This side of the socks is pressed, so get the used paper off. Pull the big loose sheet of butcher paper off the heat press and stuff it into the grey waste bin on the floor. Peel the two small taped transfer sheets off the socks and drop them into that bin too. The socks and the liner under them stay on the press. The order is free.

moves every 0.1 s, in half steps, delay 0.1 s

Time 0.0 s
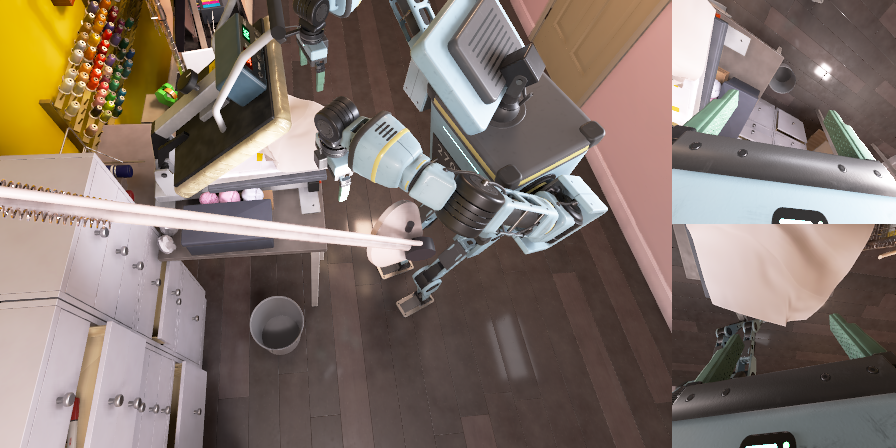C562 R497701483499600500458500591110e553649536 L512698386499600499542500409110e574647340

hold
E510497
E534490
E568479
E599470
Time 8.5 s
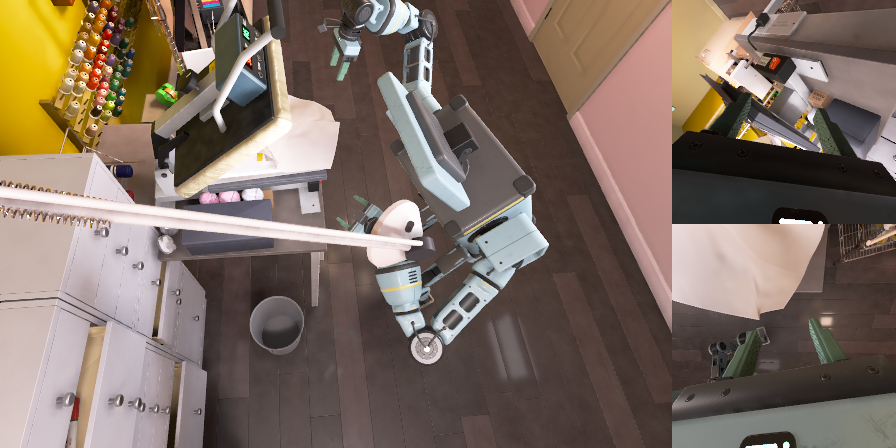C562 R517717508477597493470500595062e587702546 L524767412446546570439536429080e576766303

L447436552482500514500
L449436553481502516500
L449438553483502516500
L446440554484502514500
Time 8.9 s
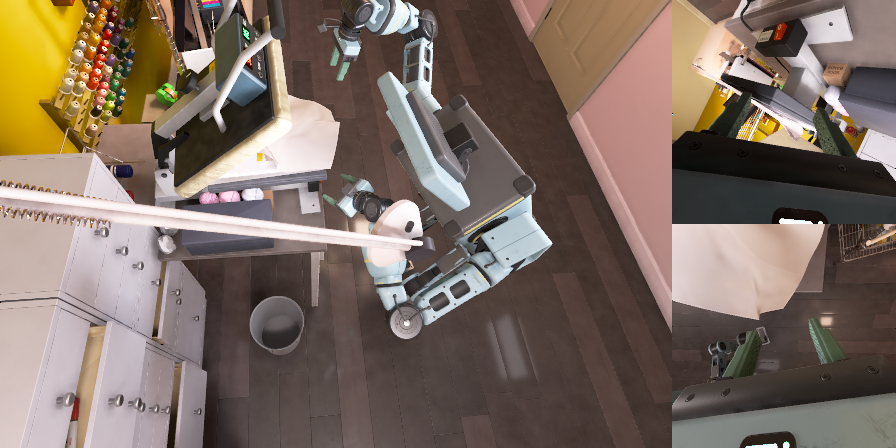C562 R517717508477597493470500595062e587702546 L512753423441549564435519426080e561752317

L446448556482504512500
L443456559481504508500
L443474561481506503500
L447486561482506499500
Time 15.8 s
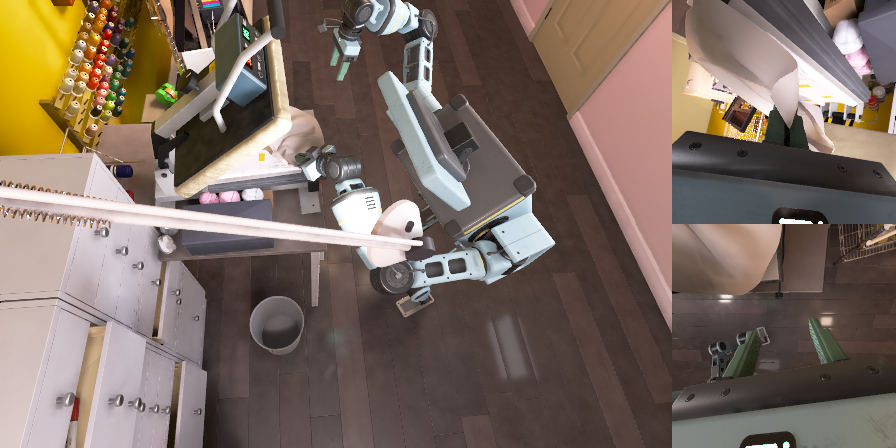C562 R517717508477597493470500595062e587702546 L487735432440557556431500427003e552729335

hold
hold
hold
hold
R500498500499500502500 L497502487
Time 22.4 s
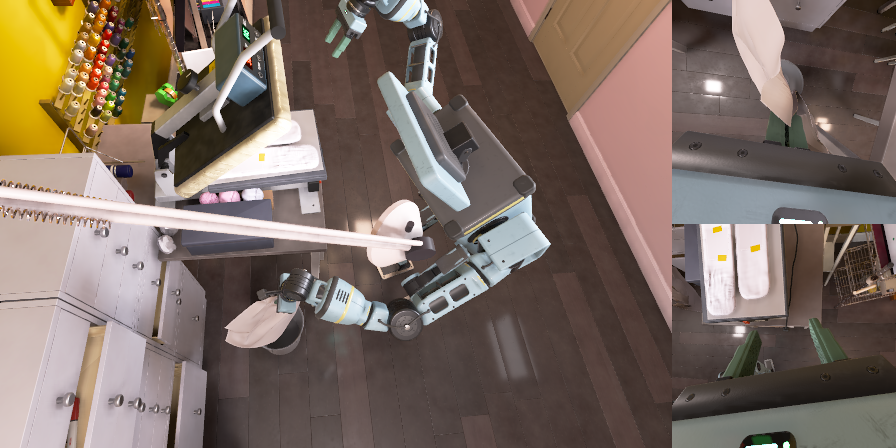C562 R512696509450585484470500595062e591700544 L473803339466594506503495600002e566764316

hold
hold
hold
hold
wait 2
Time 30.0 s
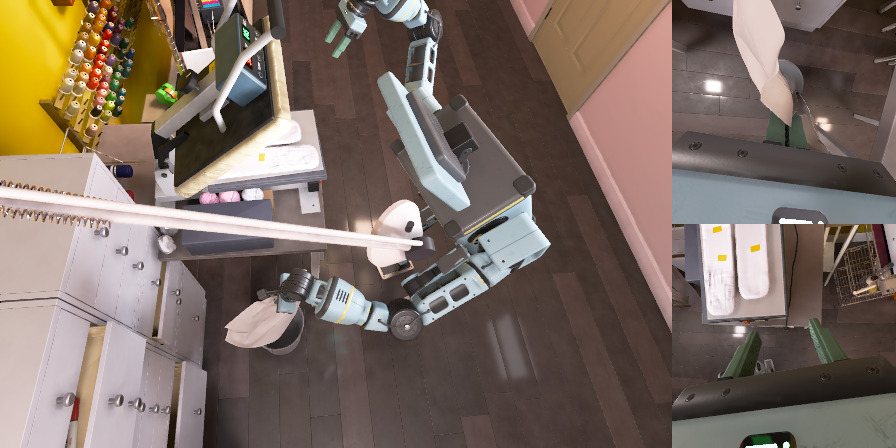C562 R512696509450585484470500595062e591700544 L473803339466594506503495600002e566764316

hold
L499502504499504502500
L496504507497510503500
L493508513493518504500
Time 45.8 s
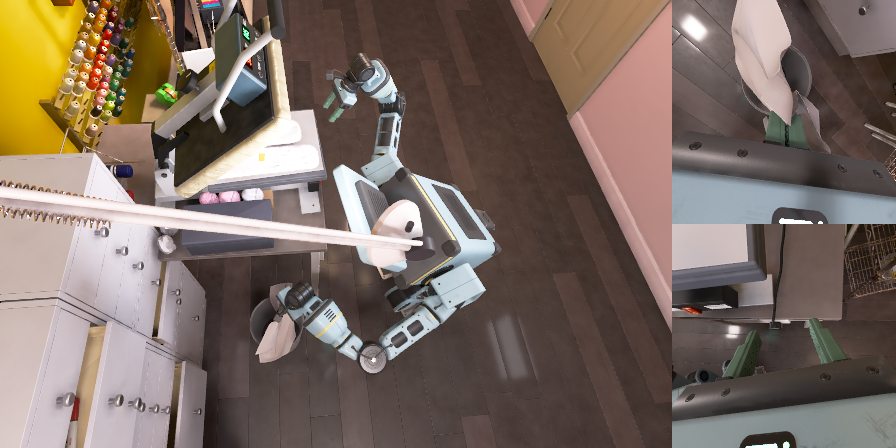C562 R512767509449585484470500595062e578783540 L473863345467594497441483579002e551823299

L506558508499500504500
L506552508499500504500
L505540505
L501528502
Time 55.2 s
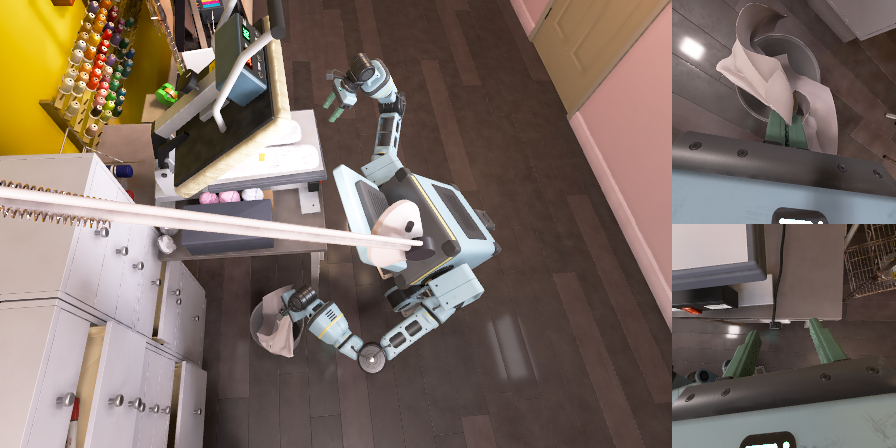C562 R512767509449585484470500595062e578783540 L472880349463593497461488591002e552830301

L490522508487534503500
L489520510485534502500
L489522510485534502500
L490522508487532503500
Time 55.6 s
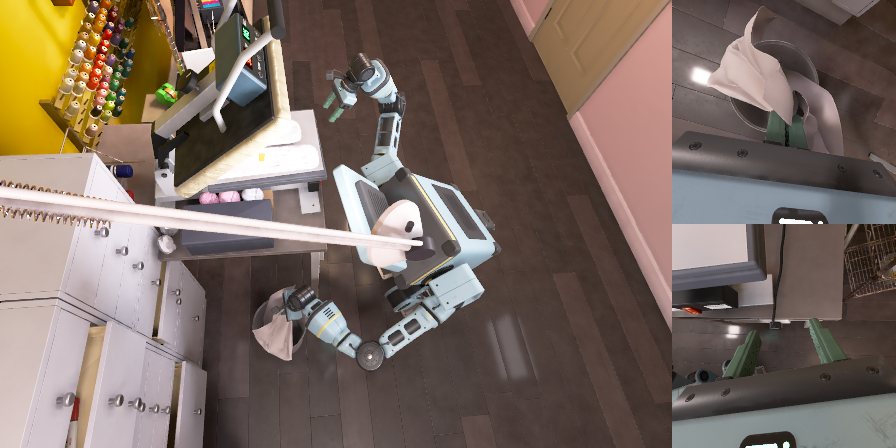C562 R512767509449585484470500595062e578783540 L470884351461592497486497599002e550829303

L490520508487532503500
L492520508487534503500
L491520510487534503500
L491522510487534503500
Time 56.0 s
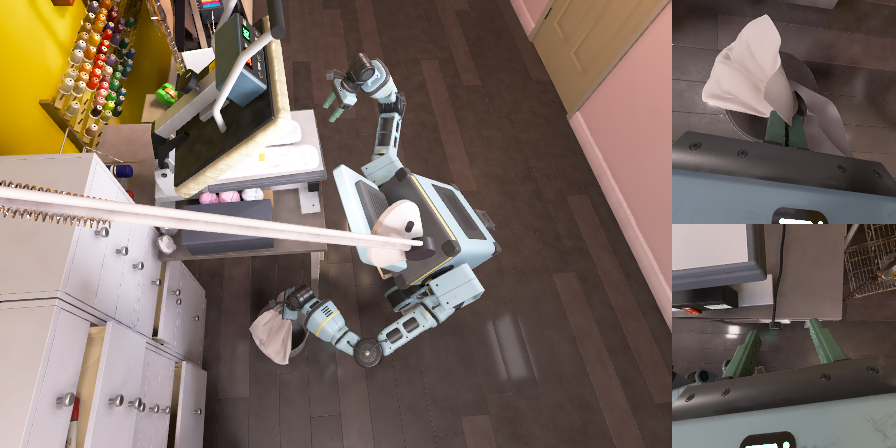C562 R512767509449585484470500595062e578783540 L468889352459591498511507599002e549830304

L489522510487534503500
L489522510486534505500
L490522508486532505500
L492522508487532503500
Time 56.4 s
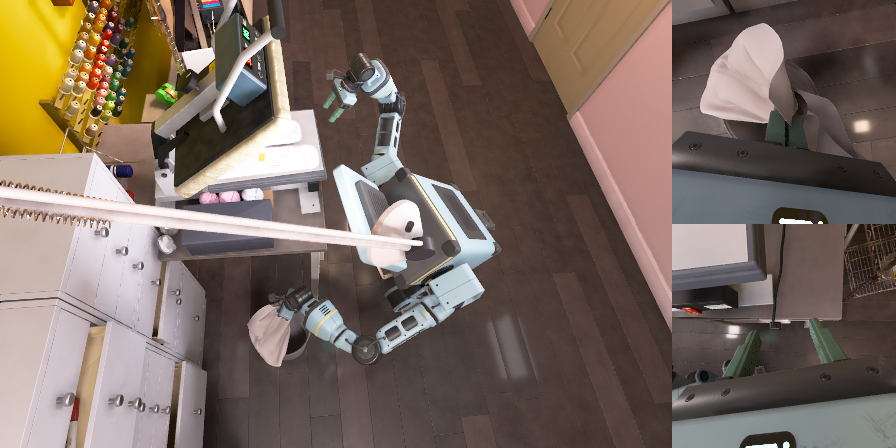C562 R512767509449585484470500595062e578783540 L466894355457590500535517592002e548831307

L490524508487530503500
L490530506491522504500
L489540501497512505500
L488550497502500507500
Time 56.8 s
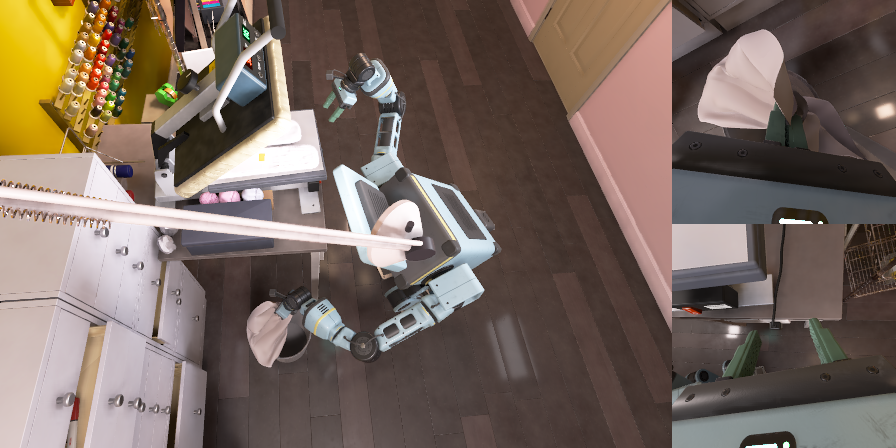C562 R512767509449585484470500595062e578783540 L464900356456590501551524583002e548833309

L487556495504494507500
L487558495504490507500e504530518
L487558495506490508500e503530519
L487558493506490508500
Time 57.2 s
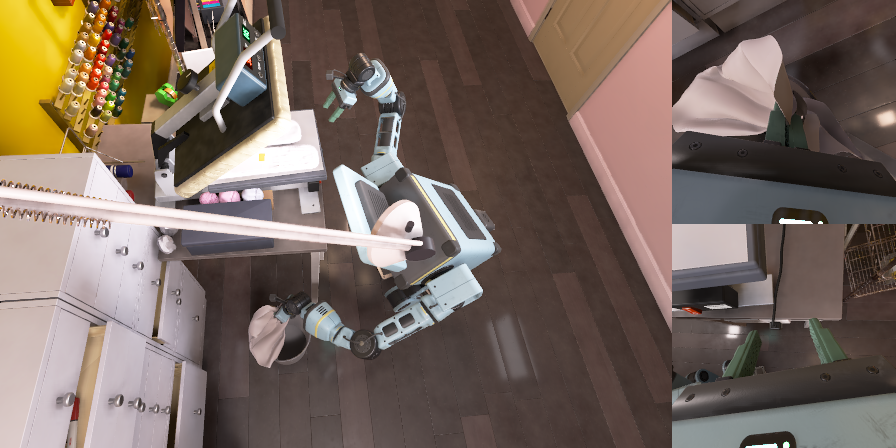C562 R512767509449585484470500595062e578783540 L461912355451587502545524586002e549840313

R500500500 L489556493506490508500
L489556493506490508500
L489554493506492508500
L491552494506492510500
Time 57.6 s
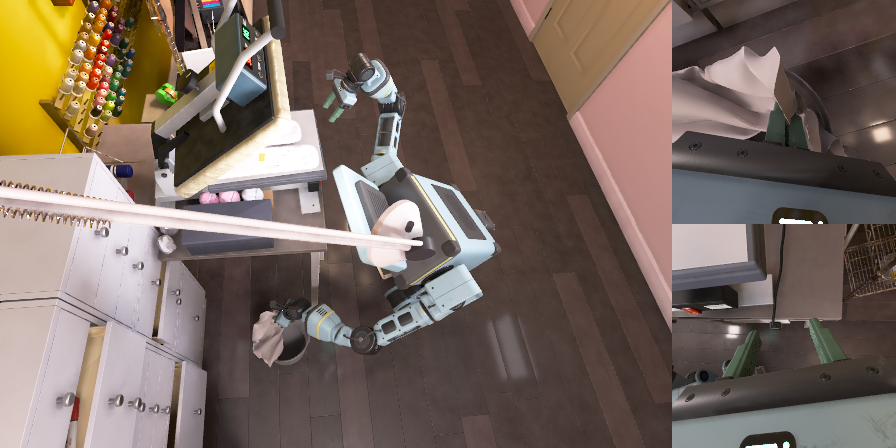C562 R512767509449585484470500595062e578783540 L458924353446584502538522590002e550847319

L493552494506492510500
L493552494506492508500
L493552494504492507500
L494550492504492507500
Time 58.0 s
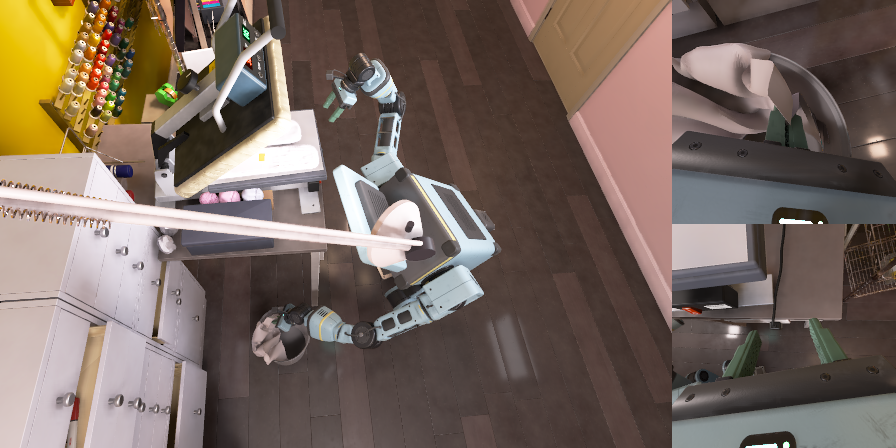C562 R512767509449585484470500595062e578783540 L457935352440580503532520593002e552854326

L496548493504492507500
L497536495505494505500
L499524498503496503500
hold
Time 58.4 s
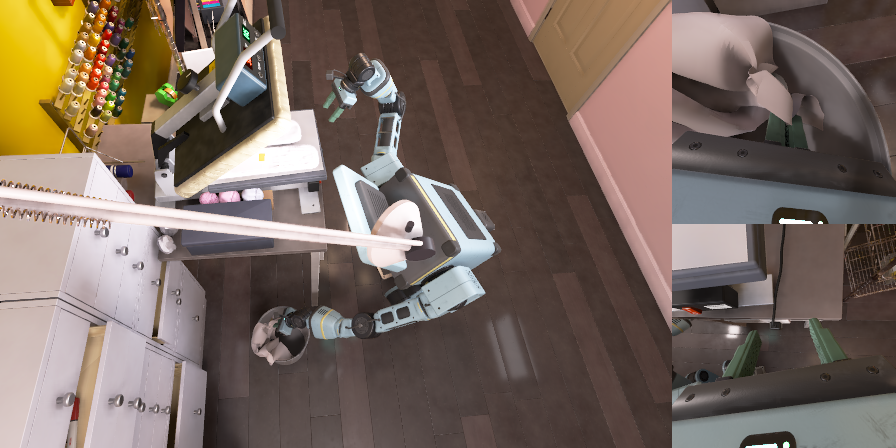C562 R512767509449585484470500595062e578783540 L456943351435576502526519595002e553858335

hold
hold
hold
L500500500501500498515
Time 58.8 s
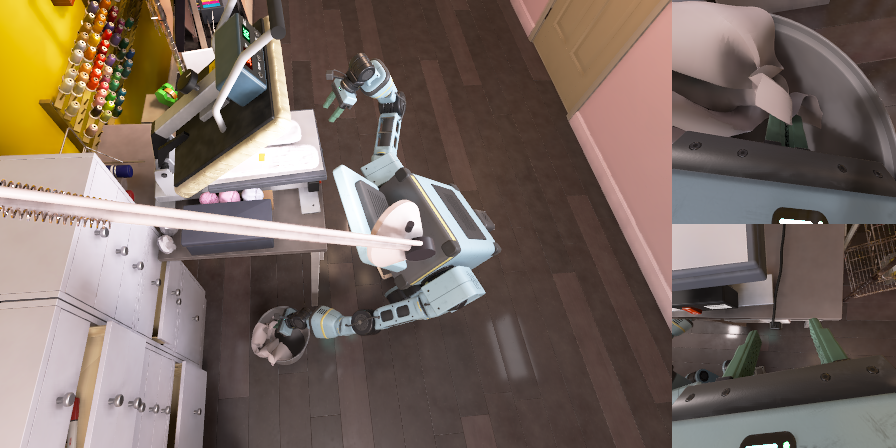C562 R512767509449585484470500595062e578783540 L456944351435576502526519595002e553858336

L501500498501500498531
L499496498
L499494496500500500519
L499494496
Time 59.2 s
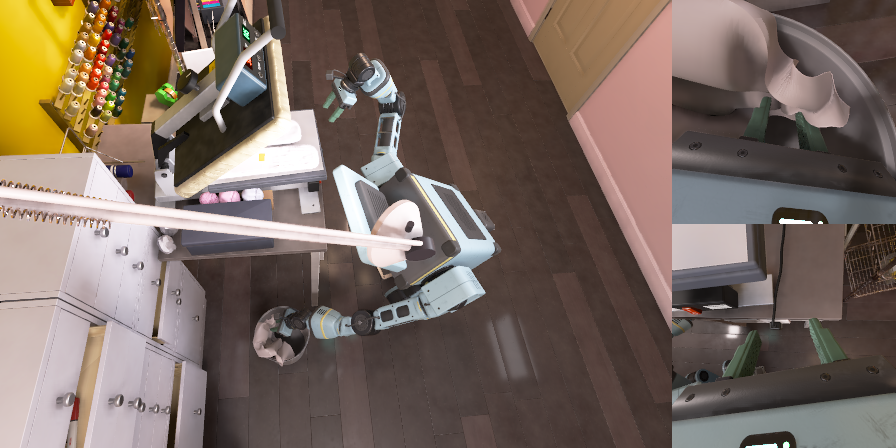C562 R512767509449585484470500595062e578783540 L456944350436577502526519595045e553858335

L501492496
L503482495
L506470493
L509458490
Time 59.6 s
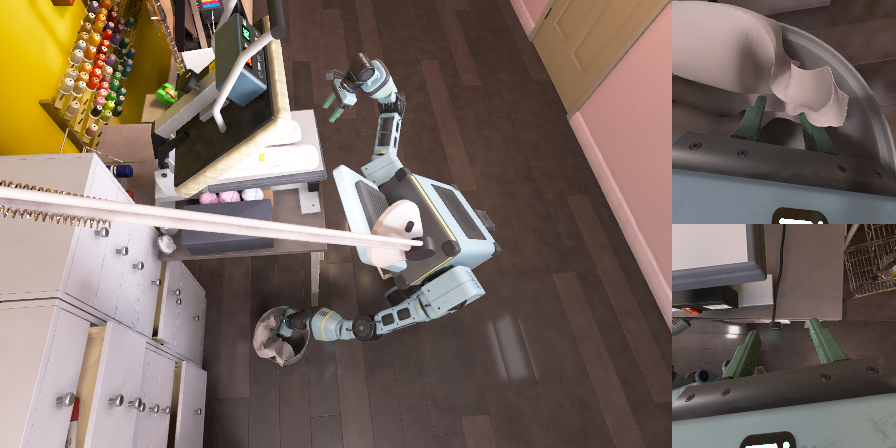C562 R512767509449585484470500595062e578783540 L456940349436577502526519595045e554857328

L513452491e509482434
L515448491e510478439
L515446490502498501500e511478443
L517436484503494497500
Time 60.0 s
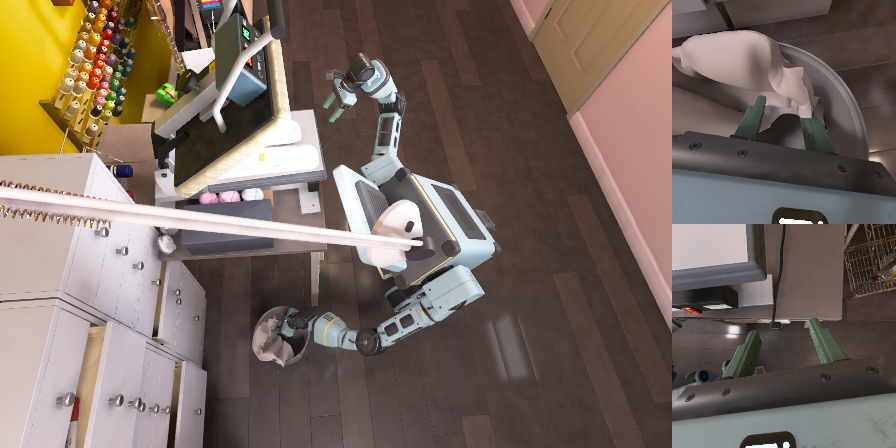C562 R512767509449585484470500595062e578783540 L459929347436576502525518595045e557853314

L520424480503492495500
L522416479503492495500
L523416477503490495500
L523416477504490493500
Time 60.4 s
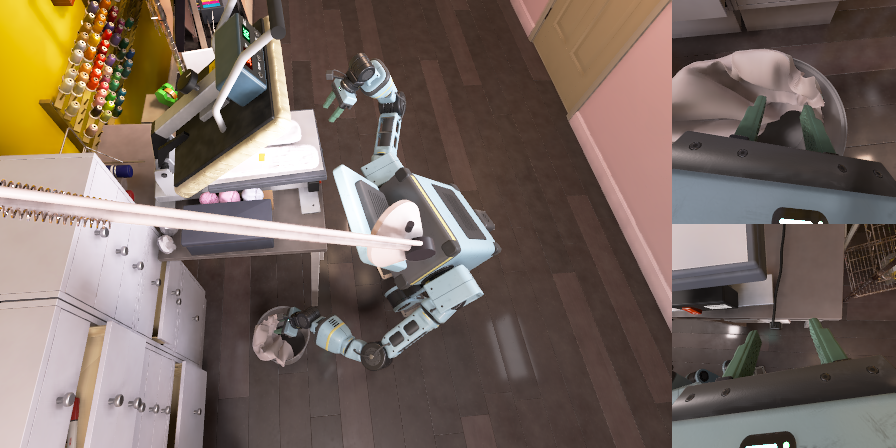C562 R512767509449585484470500595062e578783540 L464912342438579500519515597045e560846301

L523418477504490493500e508456454
L523416477504490493500e507454458
L522418479504490493500e507458465
L517434482503492495500e507466473
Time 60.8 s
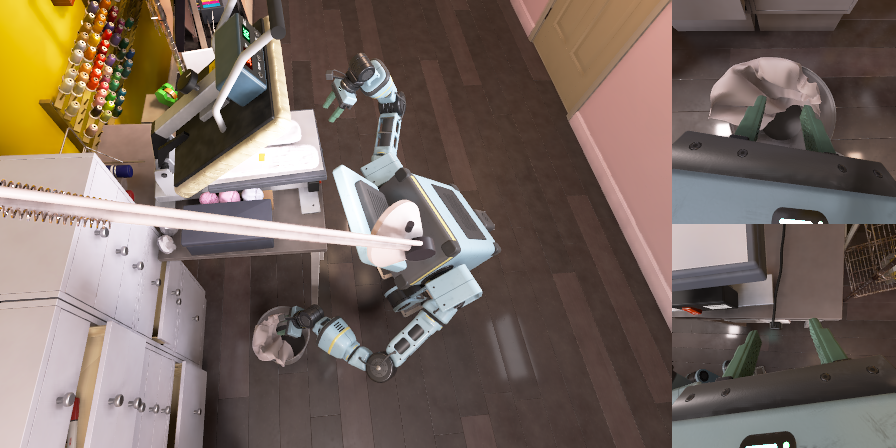C562 R512767509449585484470500595062e578783540 L469894338442582498512511599045e562837292

L512454487503494497500
L506478493
L502494499
hold
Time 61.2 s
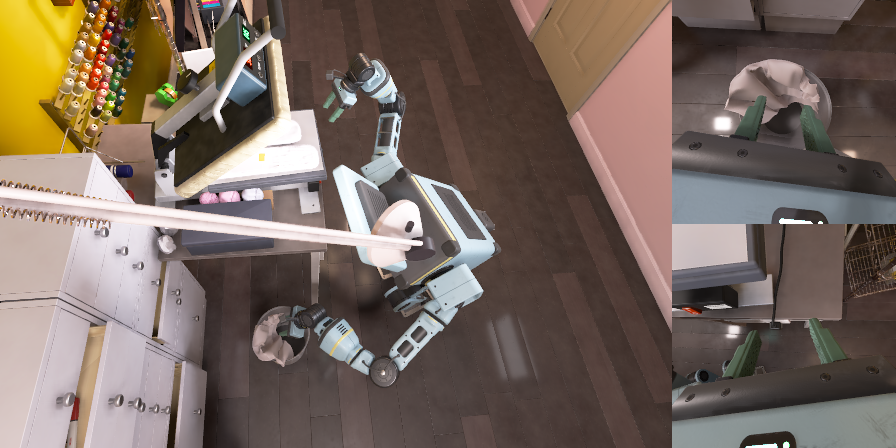C562 R512767509449585484470500595062e578783540 L471887336444583497509510599045e563834290

hold
L495512495504490501503
L490524489508480502506
L488542484512466503500
L483556479515456506503
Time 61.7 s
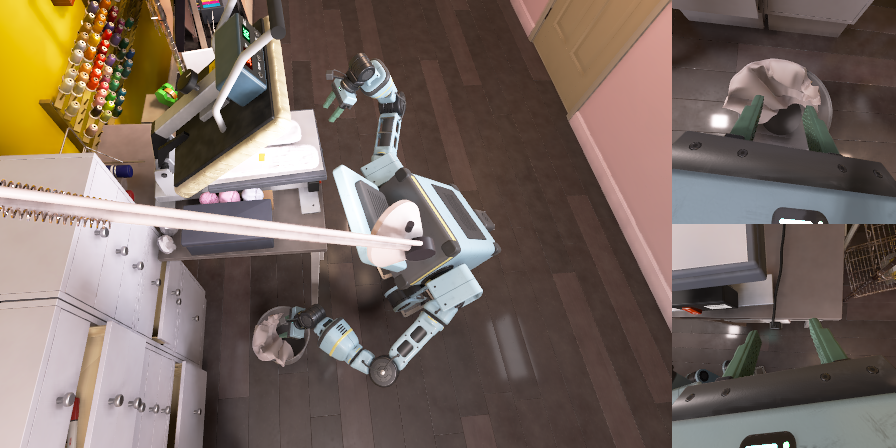C562 R512767509449585484470500595062e578783540 L470891334443582494499506600051e563838292

L481564476517450507500
L482564475517450507503
L482564475517450507500e494538540
L482564475517448507500e491534543
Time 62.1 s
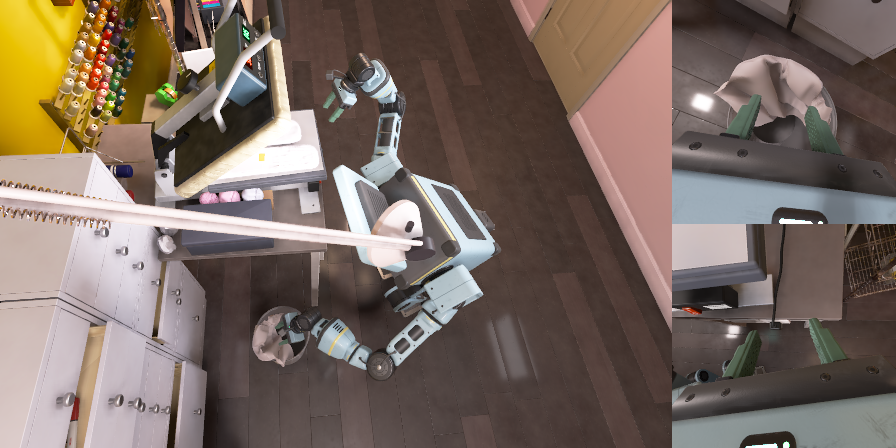C562 R512767509449585484470500595062e578783540 L466905329444581483463493593057e562848300

L482564475517448507500e487530548
L485568478515450506503e479518548
L485564479515454506500e472502544
L484560481513462505500e469496546
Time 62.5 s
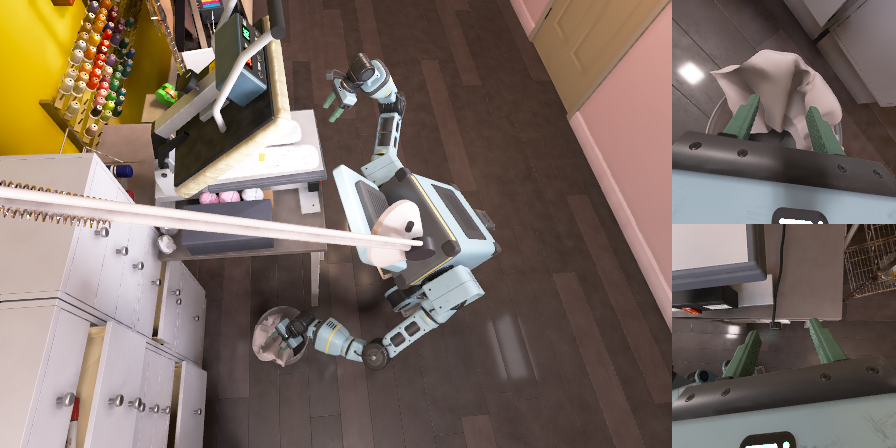C562 R512767509449585484470500595062e578783540 L462919324448581472432480570060e558852310

L486552484507476504500e472494542
L484546490504488501500e476496545
L484540490e478498546
L486540490e482502551
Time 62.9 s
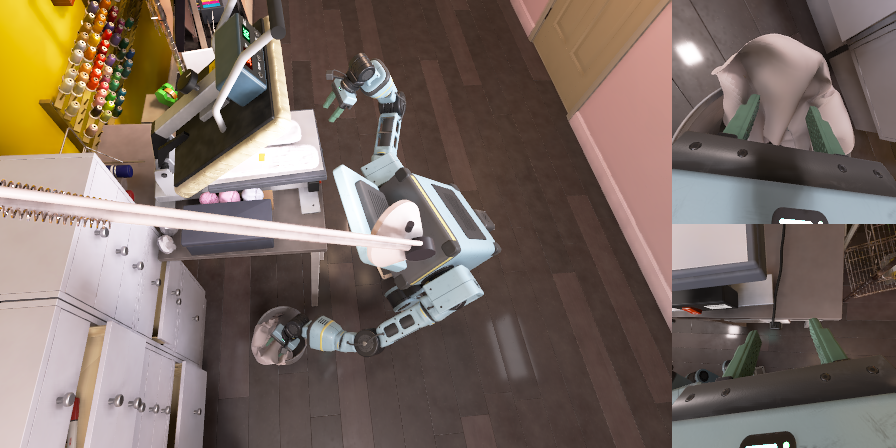C562 R512767509449585484470500595062e578783540 L459929321451581468422475557060e552851320

L490532491
L493524496
hold
hold
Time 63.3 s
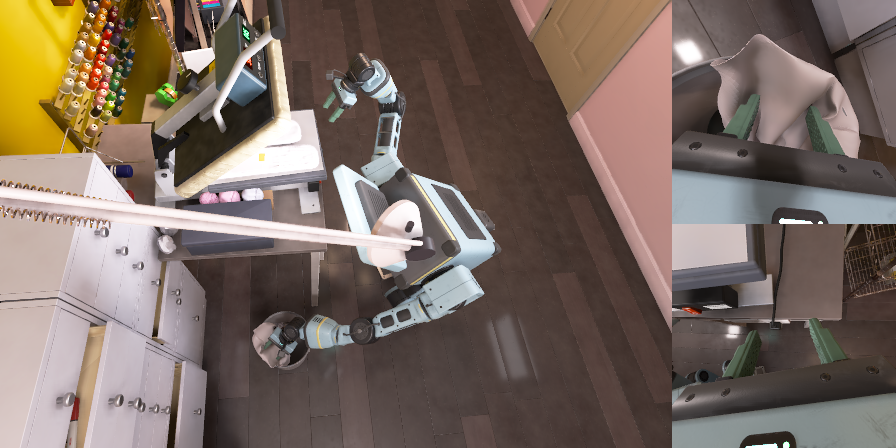C562 R512767509449585484470500595062e578783540 L456935319451581468422475558060e550851328

L500502500
hold
hold
hold
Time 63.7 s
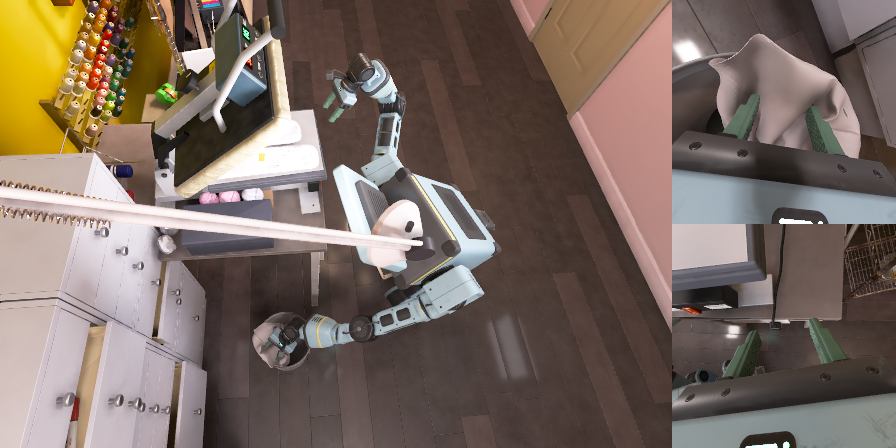C562 R512767509449585484470500595062e578783540 L456935319451581468422475558060e550851329

L500500500500500500490
L500498500500500500490
L502496501500500500490
L501496498500500500490
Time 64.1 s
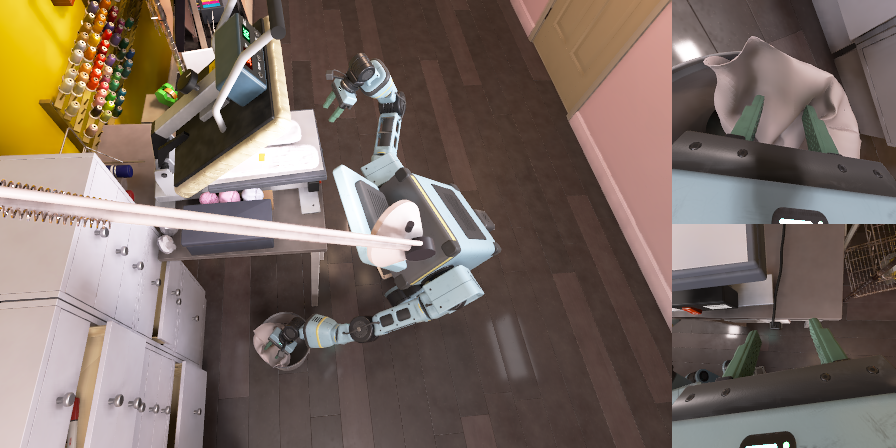C562 R512767509449585484470500595062e578783540 L457935319451581468422475558044e550851328

L501498498500500500490
L500496500500500500490
L500496500500500500490
L500496500500500500490
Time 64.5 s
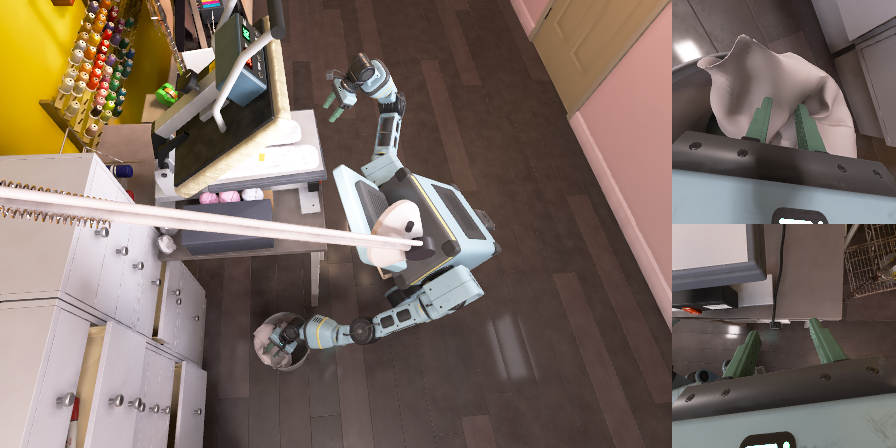C562 R512767509449585484470500595062e578783540 L457934319451581468422475558025e550851326

L502494501500500500490
L502494501500500500490
L502496501500500500492
L500500500500500500494
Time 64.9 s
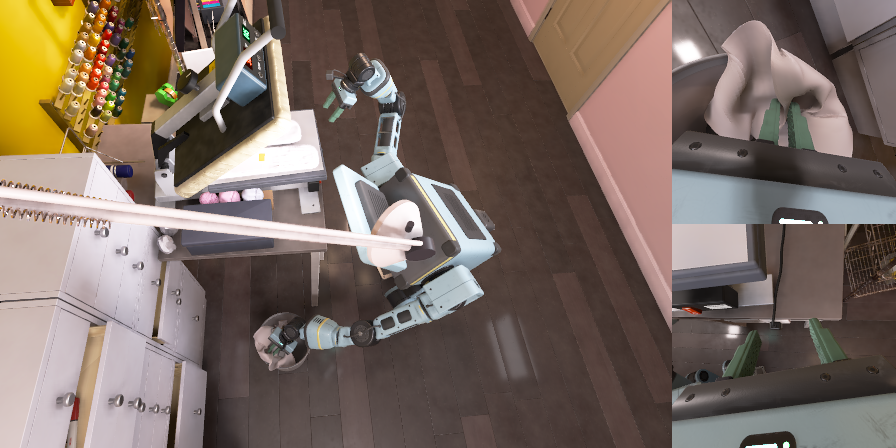C562 R512767509449585484470500595062e578783540 L457932319450581468422475557006e551851324

hold
hold
L501500502
hold
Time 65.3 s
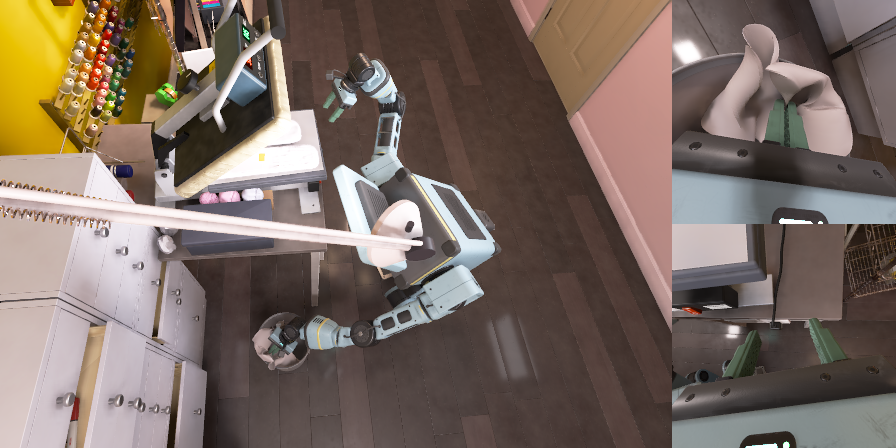C562 R512767509449585484470500595062e578783540 L457933319450581468422475557003e551851324

hold
hold
L503494503
L506488508
L511480513
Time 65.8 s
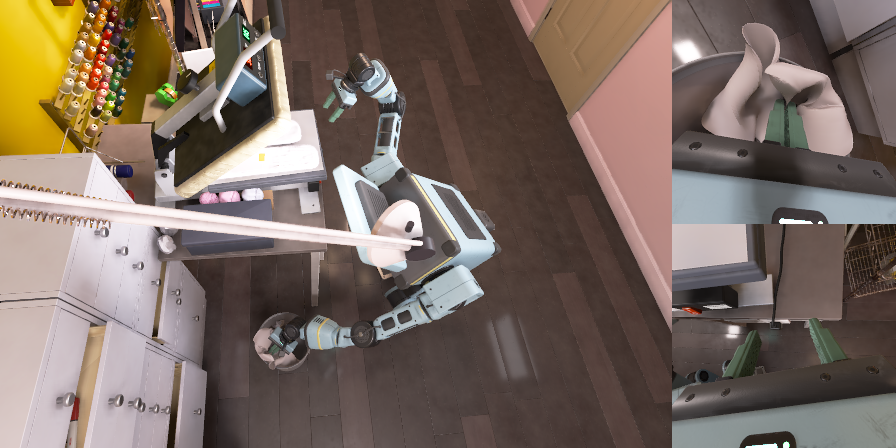C562 R512767509449585484470500595062e578783540 L457932320450581468422475557003e551851322

L516474519
L523478523500502500500
L528486526500504500500
L534496529500504500500
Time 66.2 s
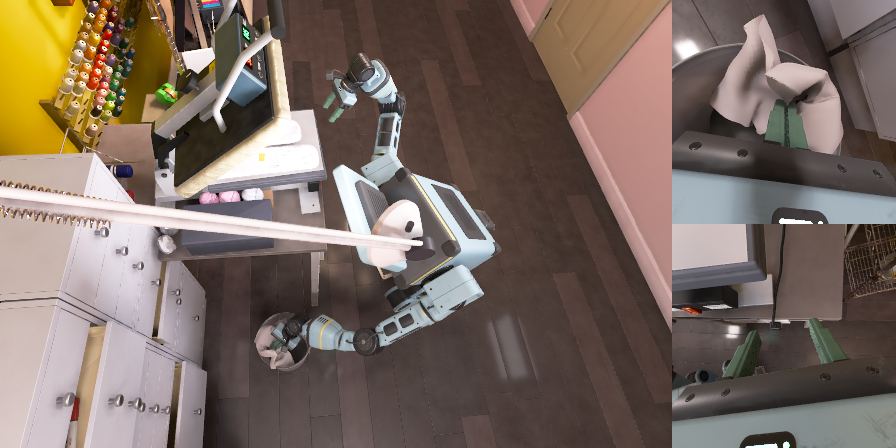C562 R512767509449585484470500595062e578783540 L462927324450581469423475558002e554850314

L537502532500506500500
L539506533500506500500
L536506530500506500500
L527504524
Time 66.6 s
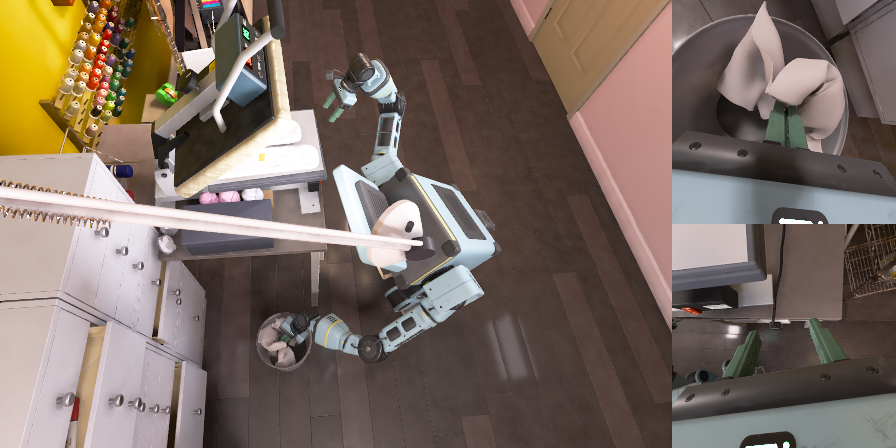C562 R512767509449585484470500595062e578783540 L469928331449581471425475561002e559852310

L518502517501502498495e502498494
L510502509501502498500
hold
hold
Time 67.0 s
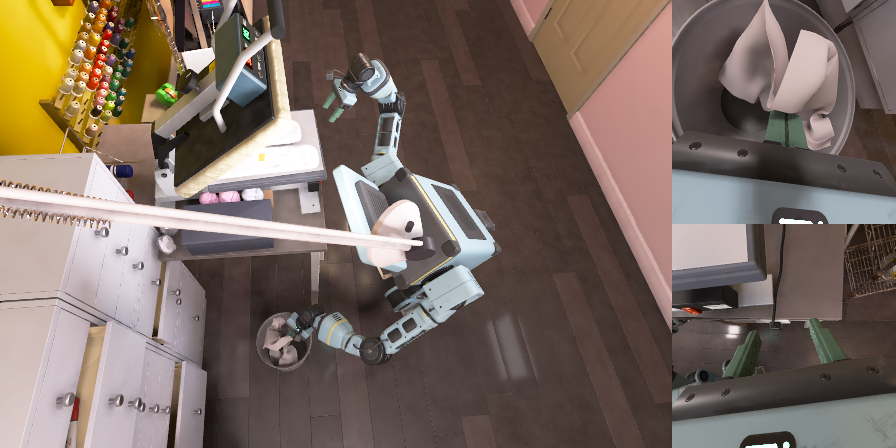C562 R512767509449585484470500595062e578783540 L473928334449581472426475563002e559852309

hold
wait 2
L495508497500502500500
L491516494
L488528489502504501500
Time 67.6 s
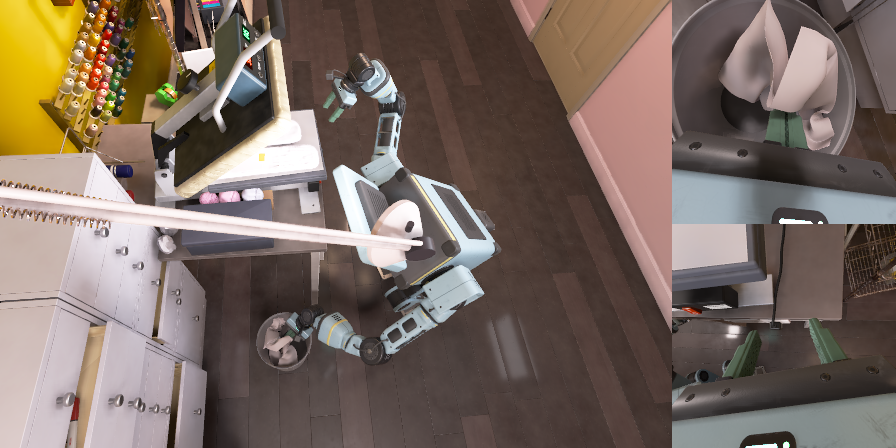C562 R512767509449585484470500595062e578783540 L472929334448581472427475563002e559853310

L485534488502506501500
L483536485502506499500
L483536485502506499500
L485538486
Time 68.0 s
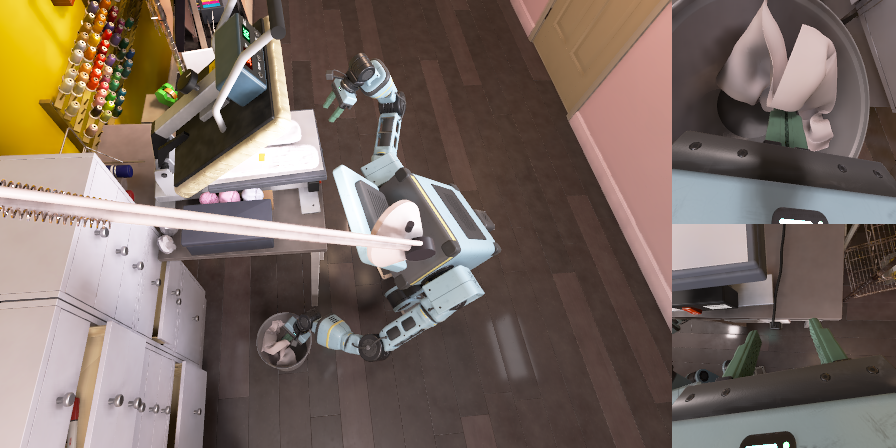C562 R512767509449585484470500595062e578783540 L469937330448582475429475565002e558855314

L485538486502504501500
L483538485502506499500
L483538485502506499500
L486530490
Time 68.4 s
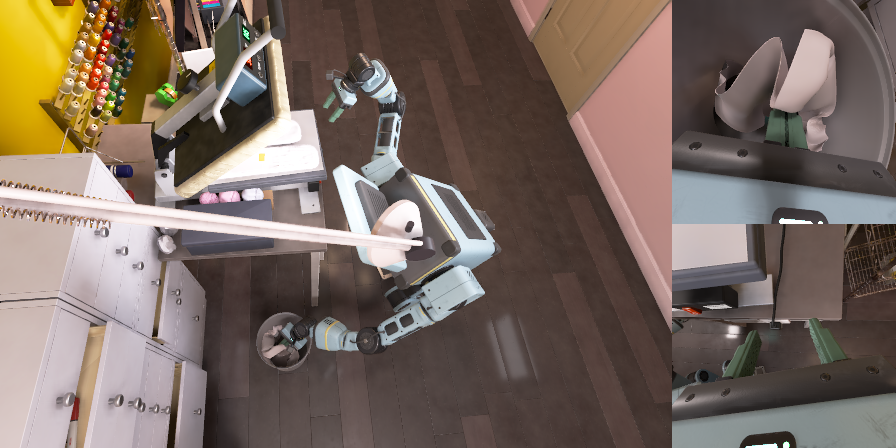C562 R512767509449585484470500595062e578783540 L465945327448583479431474568002e556857323

L492522492500504500500
hold
L499504498
hold
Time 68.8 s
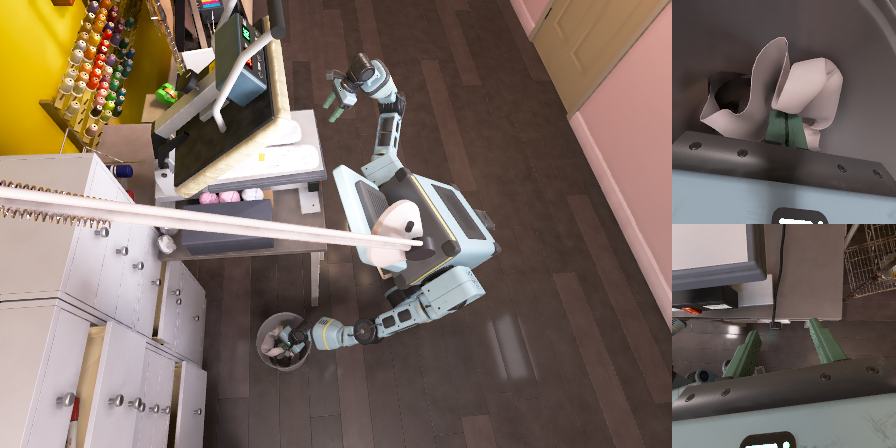C562 R512767509449585484470500595062e578783540 L464948326448583480432474569002e555858328

hold
L500500500500500500514
hold
L500498500
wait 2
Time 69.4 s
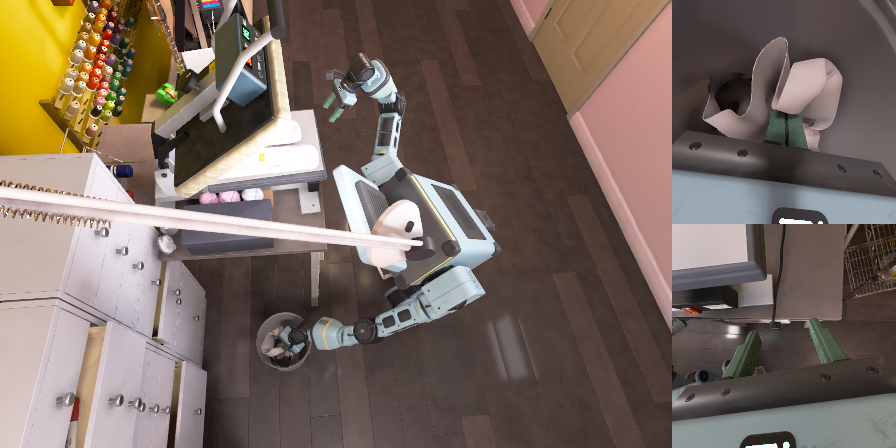C562 R512767509449585484470500595062e578783540 L464948326448583480432474569002e555858328

hold
hold
hold
L500500500500500500515
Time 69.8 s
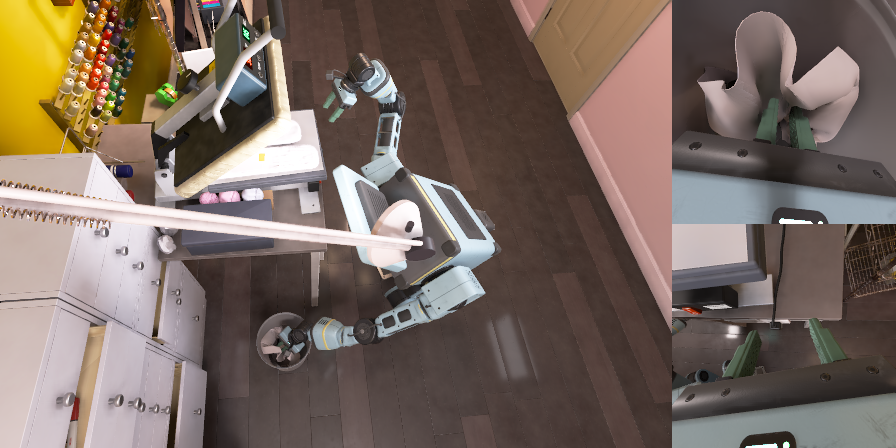C562 R512767509449585484470500595062e578783540 L464948326448583480432474569016e555858328

hold
L500498500500500500510
L500494500
L500490500
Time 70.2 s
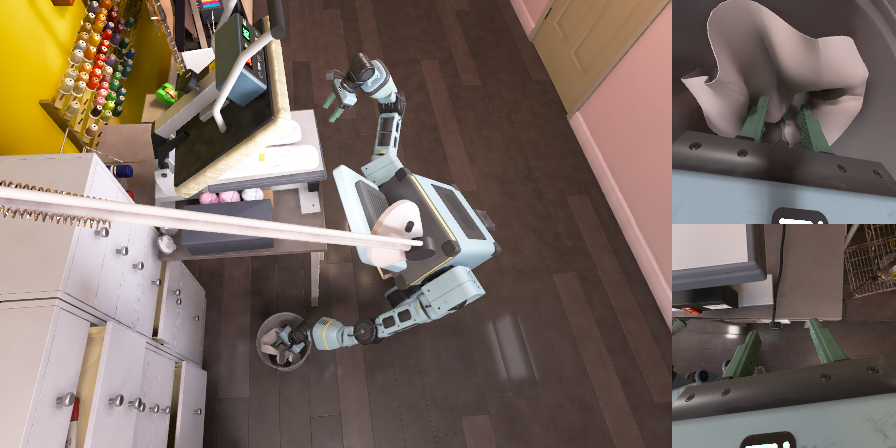C562 R512767509449585484470500595062e578783540 L464948326448583480432474569040e555857327

L506480500
L512466501
L518450501
L520438501500502500505e518470424
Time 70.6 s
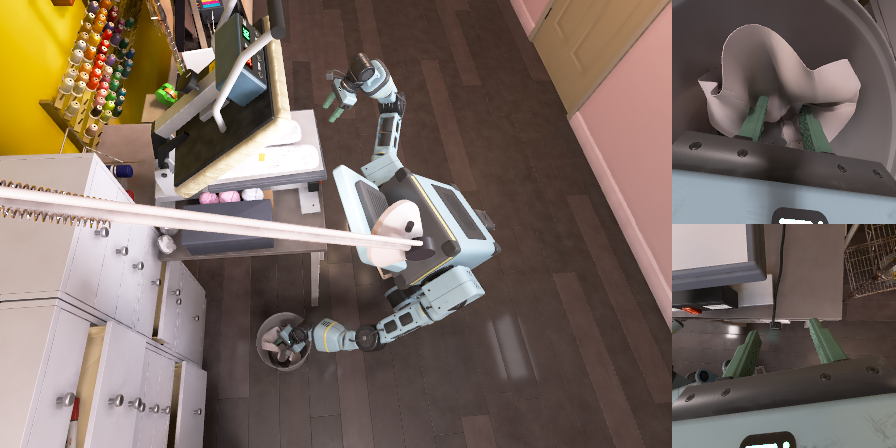C562 R512767509449585484470500595062e578783540 L466942326448583480432474569040e558855316

L522432495498508499500e518462424
L519428491496518499509e519460426
L515424483494532500500e519450426
L511422474492544500500
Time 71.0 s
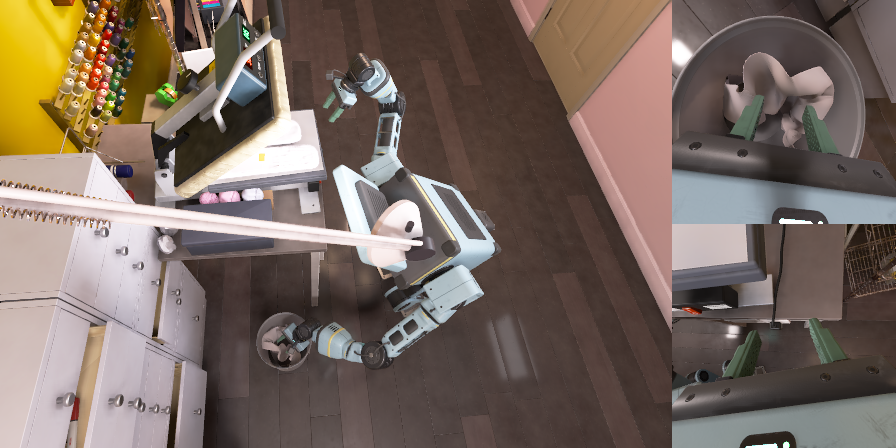C562 R512767509449585484470500595062e578783540 L470927325446582483439476576051e562846299

L507430465490550499500
L501448457488552499500
L495472449488554499500
L492494444488552497500
